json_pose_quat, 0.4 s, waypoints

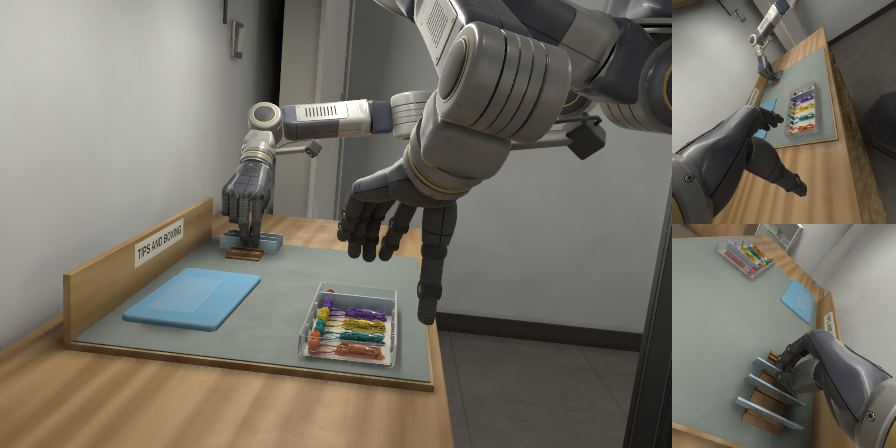R 614 -124 42, 0 10 -99, 0 99 10, 0, tips 14 41 124, 24 53 126, 6 54 125, -10 40 61, -21 40 55. L 349 393 145, 8 -18 -98, -40 89 -20, 96, tips 15 12 123, 21 -106 124, 4 -106 125, -13 -107 122, -28 -104 102. Base. Camera 359 977 313, 9 -97 -21, -99 -11 8
{"right": {"position": [0.614, -0.124, 0.042], "rotation": [0.002, 0.001, -0.999, -0.052], "gripper": 0.000, "thumb": [0.014, 0.041, 0.124], "index": [0.024, 0.053, 0.126], "middle": [0.006, 0.054, 0.125], "ring": [-0.010, 0.040, 0.061], "little": [-0.021, 0.040, 0.055]}, "left": {"position": [0.349, 0.393, 0.145], "rotation": [0.021, -0.208, 0.973, -0.099], "gripper": 0.096, "thumb": [0.015, 0.012, 0.123], "index": [0.021, -0.106, 0.124], "middle": [0.004, -0.106, 0.125], "ring": [-0.013, -0.107, 0.122], "little": [-0.028, -0.104, 0.102]}, "base": [0.000, 0.000, 0.000]}

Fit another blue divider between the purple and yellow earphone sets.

{"right": {"position": [0.614, -0.123, 0.044], "thumb": [0.017, 0.057, 0.118], "index": [0.022, 0.044, 0.122], "middle": [0.006, 0.047, 0.121], "ring": [-0.009, 0.041, 0.057], "little": [-0.021, 0.040, 0.052]}, "base": [0.000, 0.001, 0.000]}
